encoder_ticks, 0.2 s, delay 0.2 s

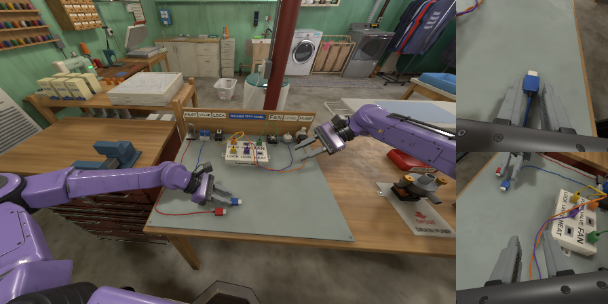R joints 121 43 50 73 17 -93 89, 563 -177 149, -16 77 -62, 82 46 35, 33. L joints 104 67 63 129 117 33 -58, 407 63 33, 9 -81 -58, -99 -11 0, 28. Torso joints 663. Base. Camera 132 14 524, 72 12 -69, 17 -99 0
3423,2535,2619,2879,2241,990,3058,33,3231,2808,2765,3515,3377,2428,1388,28,663,0,0,2048

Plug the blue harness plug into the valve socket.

3422,2535,2619,2879,2242,989,3058,33,3214,2752,2753,3497,3360,2369,1439,28,663,0,0,2048
